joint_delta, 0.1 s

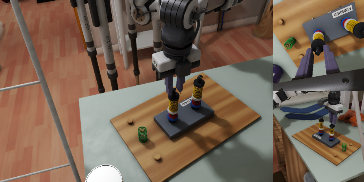R joints -23 111 75 91 68 103 119, 690 -224 173, 0 0 -100, 21 98 0, 21. Torso joints 636. Base. Camera 1026 -535 624, -61 35 -71, 56 83 -8

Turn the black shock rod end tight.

R492528525499471473237500 B500500500
